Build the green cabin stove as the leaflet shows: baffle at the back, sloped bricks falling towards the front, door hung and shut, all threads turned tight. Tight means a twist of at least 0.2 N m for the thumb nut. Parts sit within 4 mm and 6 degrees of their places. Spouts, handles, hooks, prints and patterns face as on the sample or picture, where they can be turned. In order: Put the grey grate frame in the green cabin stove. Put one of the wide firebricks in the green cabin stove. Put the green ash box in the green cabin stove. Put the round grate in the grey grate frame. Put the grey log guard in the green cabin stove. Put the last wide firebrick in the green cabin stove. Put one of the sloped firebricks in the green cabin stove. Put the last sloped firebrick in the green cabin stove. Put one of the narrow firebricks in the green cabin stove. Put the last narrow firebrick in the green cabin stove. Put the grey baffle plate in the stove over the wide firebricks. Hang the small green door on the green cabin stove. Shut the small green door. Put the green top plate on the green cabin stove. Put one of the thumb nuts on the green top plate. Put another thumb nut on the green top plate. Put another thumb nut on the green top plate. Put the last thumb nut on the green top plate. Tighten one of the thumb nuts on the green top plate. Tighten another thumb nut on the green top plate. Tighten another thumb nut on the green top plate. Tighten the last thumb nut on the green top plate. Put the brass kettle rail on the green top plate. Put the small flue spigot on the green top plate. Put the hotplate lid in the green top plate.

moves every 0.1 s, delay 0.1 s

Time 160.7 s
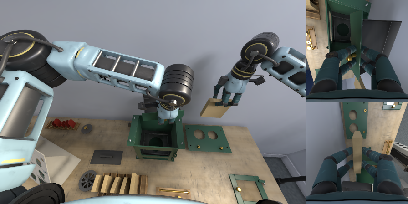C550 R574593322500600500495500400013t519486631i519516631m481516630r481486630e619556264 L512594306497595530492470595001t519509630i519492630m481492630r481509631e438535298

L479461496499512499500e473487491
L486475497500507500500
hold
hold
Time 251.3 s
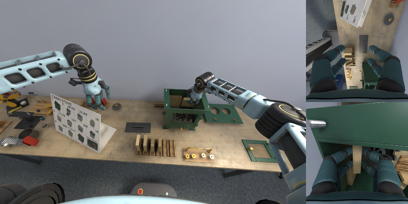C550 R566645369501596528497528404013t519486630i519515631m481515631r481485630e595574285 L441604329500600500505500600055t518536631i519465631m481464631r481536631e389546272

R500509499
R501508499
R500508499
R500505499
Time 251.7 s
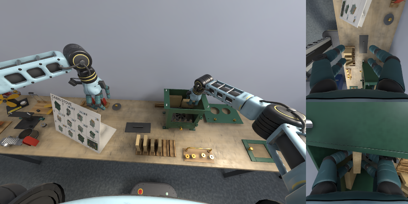C550 R566648370501596528497528404013t519486630i519515631m481515631r481485630e594576285 L441604329500600500505500600055t518536631i519465631m481464631r481536631e389546273

hold
Ri501467480m501466479r501532481
hold
R500502499
hold
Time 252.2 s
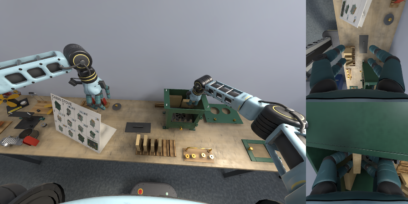C550 R566649370501596528497528404013t519486630i519515630m481515631r481485630e593576286 L441604329500600500505500600055t518536631i519465631m481464631r481536631e389546273

R501499499
hold
hold
hold
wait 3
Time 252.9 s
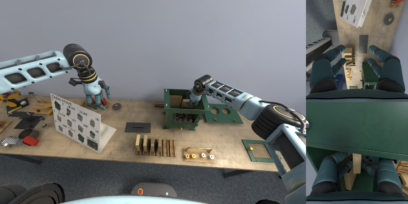C550 R566648370501596528497528404013t519486630i519515630m481515631r481485630e594576285 L441604329500600500505500600055t518536631i519465631m481464631r481536631e389546273

hold
hold
Rt500518492i501472485m501471484r501527486
Rt500507498i500489496m500488496r500511496
Rt500499500i500501500m500501500r500499500
Rt500497500i500503500m500503500r500497500
Rt500496500i500504500m500504500r500496500
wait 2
Rm500502500
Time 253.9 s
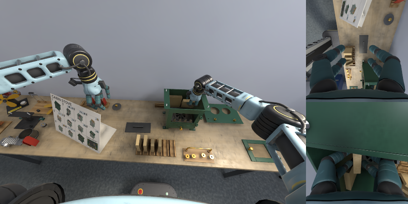C550 R566648370501596528497528404021t519482631i519519631m481518631r481481631e594576285 L441604329500600500505500600055t518536631i519465631m481464631r481536631e389546273

R500499499501500500500
R501499499507500499500
R501498499515501499500t500499500
R501496499522501499500
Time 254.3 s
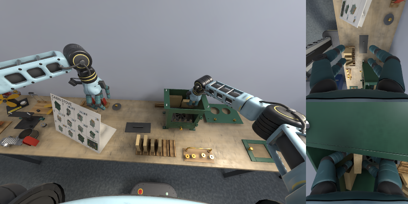C550 R566648370501595530497531405023t519481631i519520631m481520631r481480631e595576284 L441604329500600500505500600055t518536631i519465631m481464631r481536631e389546273

R500493500527501499500
R499490503527500499500t500499500i500501500r500499500
R499490505524500499500m500501500
R499493505516500500500t500499500
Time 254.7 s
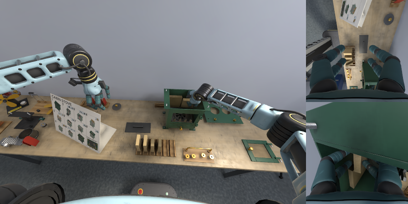C550 R566646371503583556496556417024t519480631i519520631m481521631r481480631e603577278 L441604329500600500505500600055t518536631i519465631m481464631r481536631e389546273

R499495502i500501500r500499500
R500486496502500500500t500499500
R500472489497500500500
R501455486487500500500
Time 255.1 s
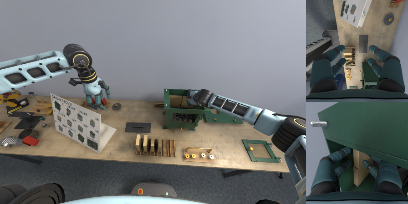C550 R566643373503574567496567426026t519479631i519521631m481521631r481479631e606578275 L441604329500600500505500600055t518536631i519465631m481464631r481536631e389546273

R499444485476501501500
R490446477470507504500
R479456464469515507500e487472519
R469475450475524507500e489484513
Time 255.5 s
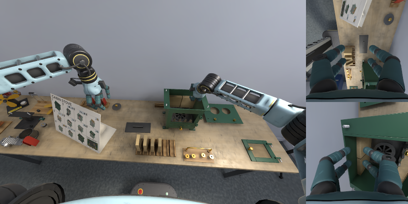C550 R566630369504584554495554416027t519478631i519522631m481522631r481478631e607569278 L441604329500600500505500600055t518536631i519465631m481464631r481536631e389546273

R463492440483532506500
R460504434488537505500
R460509432490539505500
R458512434491539505500
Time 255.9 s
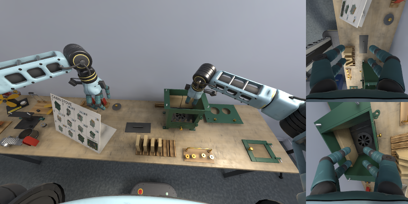C550 R555623348509596527460528413027t519478631i519522631m481522631r481478631e605566280 L441604329500600500505500600055t518536631i519465631m481464631r481536631e389546273

R456516436491540506500
R453523441492540507500
R451529446493541507500
R449536453494541508500
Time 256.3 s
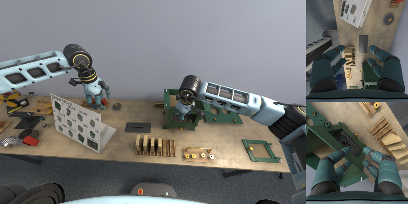C550 R542627329512598515427518435027t519478631i519522631m481522631r481478631e601572282 L441604329500600500505500600055t518536631i519465631m481464631r481536631e389546273

R448541459495540509500
R450544465496537509500e471533501
R454544469497534509500e473531498
R466542478498525507500
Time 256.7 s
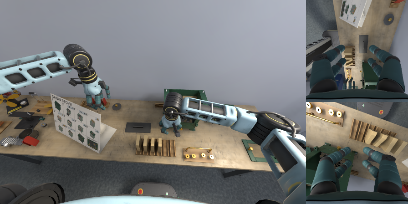C550 R523642312506600503402506481027t519478631i519522631m481522631r481478631e591583284 L441604329500600500505500600055t518536631i519465631m481464631r481536631e389546273

R480537486499515504500
R492526493
R498513497500502501500
hold
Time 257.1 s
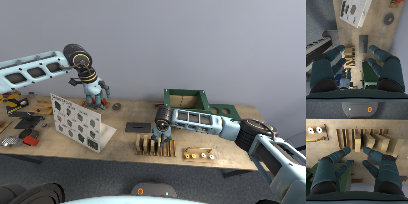C550 R514654306501600500400501503027t519478631i519522631m481522631r481478631e585591282 L441604329500600500505500600055t518536631i519465631m481464631r481536631e389546273

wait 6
R501500499
R502500499
hold
hold
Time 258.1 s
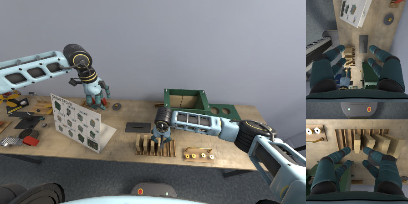C550 R513656306501600500400501504027t519478631i519522631m481522631r481478631e585591282 L441604329500600500505500600055t518536631i519465631m481464631r481536631e389546273

hold
R500512499500501500500
R500524500500502500500
R500529499
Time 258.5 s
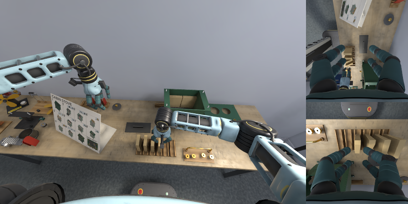C550 R513657306501600500400501504027t519478631i519522631m481522631r481478631e585592282 L441604329500600500505500600055t518536631i519465631m481464631r481536631e389546273

R501526499
R501521499
R501518499
R501511499
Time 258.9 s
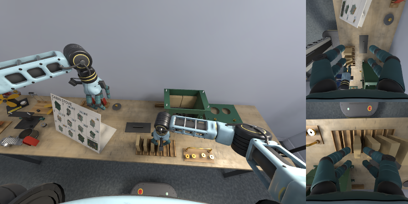C550 R513665306501600500400501506027t519478631i519522631m481522631r481478631e583595280 L441604329500600500505500600055t518536631i519465631m481464631r481536631e389546273

hold
R501501499
hold
hold
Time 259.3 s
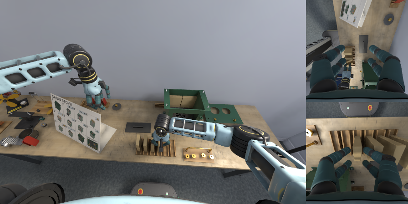C550 R513669306501600500400501506027t519478631i519522631m481522631r481478631e583596279 L441604329500600500505500600055t518536631i519465631m481464631r481536631e389546273

Rt500504500i500495500m500495500r500504500
hold
Rt500504500m500495500r500504500
Rt500504500i500495500m500495500r500504500
Rt500504500i500495500m500495500r500504500
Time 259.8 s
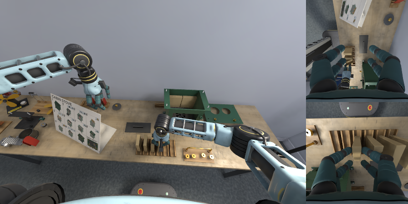C550 R513669306501600500400501506019t519482631i519518631m481517631r481482631e583596279 L441604329500600500505500600055t518536631i519465631m481464631r481536631e389546273

Rt500499500i500501500m500495500r500504500
Ri500501500m500495500r500504500
Rr500504500
Rr500504500
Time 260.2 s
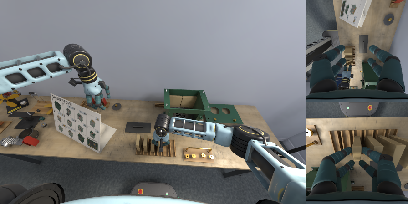C550 R513669306501600500400501506019t519482631i519518631m481511631r481487631e583596279 L441604329500600500505500600055t518536631i519465631m481464631r481536631e389546273

Rt500511497i500483494m500485493r500514494
Rt500522491i500467483m500471482r500528483
Rt500502499i500495498m500497499r500503499
Rt500512495i500479490m500484491r500516492
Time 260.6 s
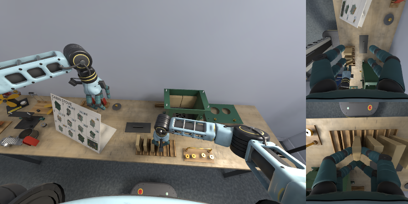C550 R513669306501600500400501506014t519485630i519515631m481504629r481494628e583596279 L441604329500600500505500600055t518536631i519465631m481464631r481536631e389546273

Rt500522488i500465478m500471479r500529480
Rt500527485i500460472m500465472r500535473
hold
R501497499
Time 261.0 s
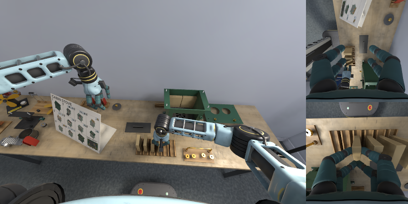C550 R513669306501600500400501506013t519485629i519514630m481504629r481494629e583596279 L441604329500600500505500600055t518536631i519465631m481464631r481536631e389546273

R501491499
R501483499
R501475499
R502464500501494500500
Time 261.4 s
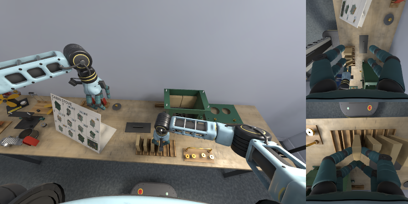C550 R513667306500600500400500506013t519485629i519514630m481504629r481494629e583595280 L441604329500600500505500600055t518536631i519465631m481464631r481536631e389546273

R505453502501483498500
R508448505501472497500
R511449507501463496500
R512452507501459496500
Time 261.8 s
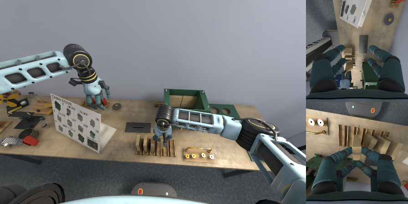C550 R515650308502600502401502484013t519485629i519514631m481504629r481494629e586590283 L441604329500600500505500600055t518536631i519465631m481464631r481536631e389546273

R513454508502457496500
R512454508502456496500e510468509
R513455508502456496500e511468507
R513455508503456496500
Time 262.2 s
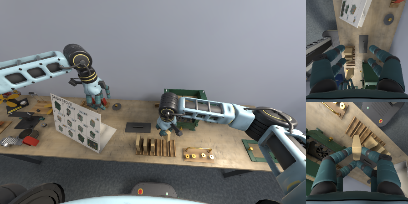C550 R519634311504600506422507438013t519485629i519514631m481504629r481494629e590579286 L441604329500600500505500600055t518536631i519465631m481464631r481536631e389546273

R513455508503456497500
R513455507503456497500
R513455507503457498500
R513456508504457498500
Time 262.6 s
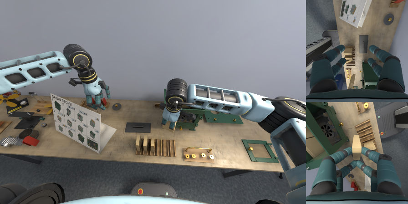C550 R523619314503599512464512407013t519485629i519514631m481504629r481494629e594569287 L441604329500600500505500600055t518536631i519465631m481464631r481536631e389546273

R514458510504456499500
R515461512504456499500
R517466515504456500500
R518472520504456501500
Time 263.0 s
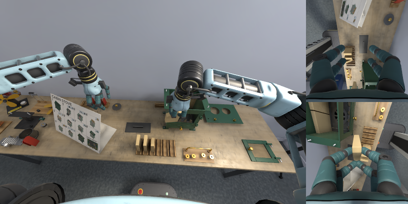C550 R527605318497599516515517403013t519485629i519514631m481504629r481494629e600562285 L441604329500600500505500600055t518536631i519465631m481464631r481536631e389546273

R520479525504456501500
R522486530504456502500
R523492535504457502500i500460471
R522496539504457503500
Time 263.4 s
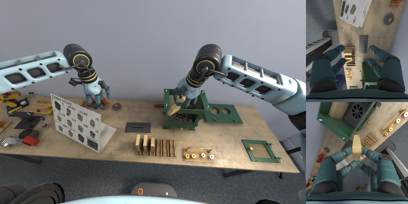C550 R533598326488598516556520420013t519485629i519514631m481504629r481494629e605559281 L441604329500600500505500600055t518536631i519465631m481464631r481536631e389546273

R519498541504456503500
R514499542504457503500
R509499542503458503500
R505503537503464503500
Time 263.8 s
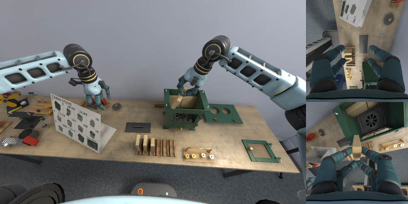C550 R539597340477597510588525459013t519485629i519514631m481504629r481494629e604560281 L441604329500600500505500600055t518536631i519465631m481464631r481536631e389546273

R503510528502472503500
R502512517502482502500
R501509508
hold
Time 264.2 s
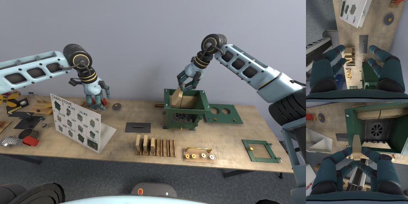C550 R541600351471596501595529494013t519485629i519514631m481504629r481494629e597561286 L441604329500600500505500600055t518536631i519465631m481464631r481536631e389546272

hold
hold
hold
hold
hold
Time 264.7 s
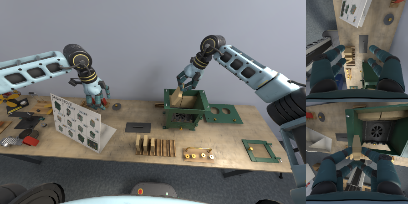C550 R540601352471596502596529496013t519485629i519514631m481504629r481494629e597561287 L441604329500600500505500600055t518536631i519465631m481464631r481536631e389546273

hold
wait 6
R499511498498499499500 L500499498
R499523498496499499500
R498532497496499499500
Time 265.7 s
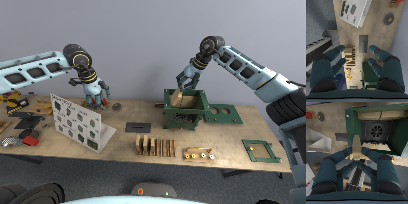C550 R540603352471596500596529496013t519485629i519514631m481504629r481494629e596561287 L441604329500600500505500600055t518536631i519465631m481464631r481536631e389546273

R498534497 L500500499
R499536496
R500537495
R500541496
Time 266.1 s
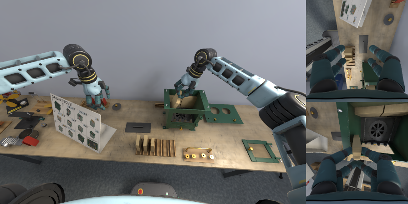C550 R540615351472596497596528496013t519485629i519514631m481504629r481494629e595566287 L441604329500600500505500600055t518536631i519465631m481464631r481536631e389546272

R500544497
R499547498
R499546499
R499539499
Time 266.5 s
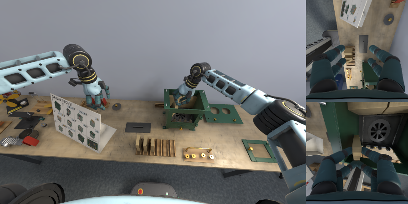C550 R539631351472596497596528496013t519485629i519514631m481504629r481494629e594572286 L441604329500600500505500600055t518536631i519465631m481464631r481536631e389546272

R499531498
R498523498
R498518498
R498514499
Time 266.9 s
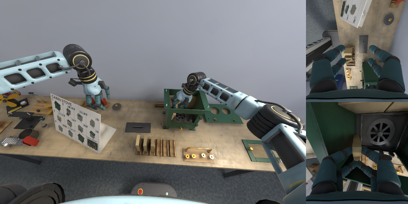C550 R539642351472596497596528496013t519485629i519514631m481504629r481494629e591577286 L441604329500600500505500600055t518536631i519465631m481464631r481536631e389546272

R500512499
R500510499
R500509499
R500509498
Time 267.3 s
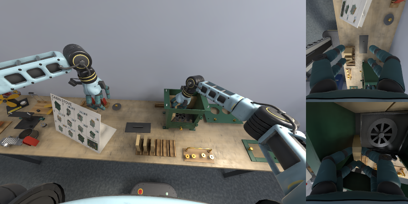C550 R538646351472596497596528496013t519485629i519514631m481504629r481494629e590579286 L441604329500600500505500600055t518536631i519465631m481464631r481536631e389546272

R501508498t499525487i501460470
R501505498
hold
R500502498
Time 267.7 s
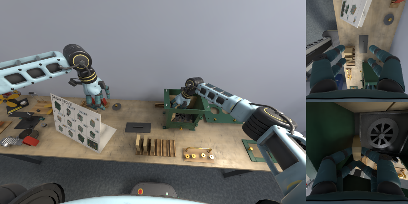C550 R538649351472596498596528496013t518485629i519514630m481504629r481494629e589580286 L441604329500600500505500600055t518536631i519465631m481464631r481536631e389546273

hold
hold
R501499499500500500500
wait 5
Rm500467472r500533473
Rm500468472r500532473
Rt500518492i500469482m500476482r500524483
Rt500505498i500490496m500495496r500505496
Rt500499500i500501500m500505500r500495500
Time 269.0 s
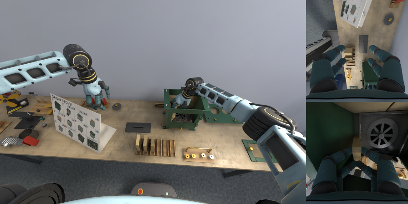C550 R538648351472596498596528495013t518485629i519514630m481504629r481494629e590580286 L441604329500600500505500600055t518536631i519465631m481464631r481536631e389546272

Rt500497500i500503500m500507500r500493500
Rt500495500i500505500m500510501r500490501
Rt500493501i500506500m500515502r500487502
Rm500513502r500489502
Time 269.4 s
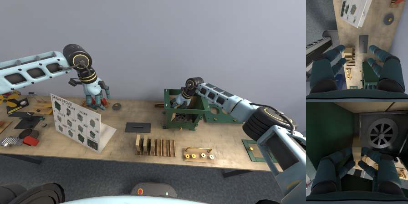C550 R538648351472596498596528496022t518480630i519518631m481512629r481486629e589580286 L441604329500600500505500600055t518536631i519465631m481464631r481536631e389546272

Rt500499501i500502500
R500499498500500502500
R500499498501500508500m500502501
R499498498503501516500
